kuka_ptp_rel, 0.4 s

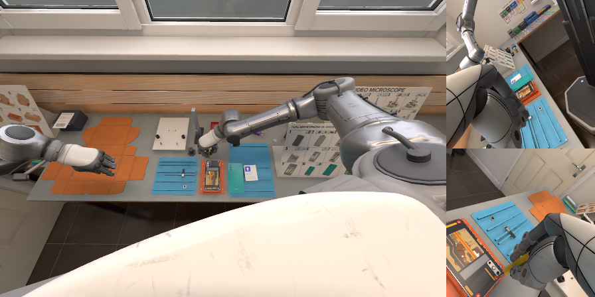R joints 52 46 -90 106 68 -27 -21, 503 -69 114, 4 3 -100, 0 100 3, 4, tips 17 38 133, 26 58 135, 8 59 135, -11 38 70. L joints 53 78 -88 96 -38 57 67, 452 300 272, -6 -16 -98, 31 94 -17, 0, tips 23 -48 87, 19 -52 135, 6 -47 80, -11 -44 71. Torso joints 910. Base. Head -18 60. Camera 119 -19 829, 47 -16 -87, -31 -95 0

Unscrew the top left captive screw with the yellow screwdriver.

R: PTP_REL {A1 5.25, A2 -5.82, A3 2.97, A4 -10.82, A5 32.00, A6 -18.49, A7 -46.69}
R: GRIP(0.0)
L: PTP_REL {A1 -0.02, A2 0.04, A3 0.00, A4 0.07, A5 -0.02, A6 -0.05, A7 0.01}
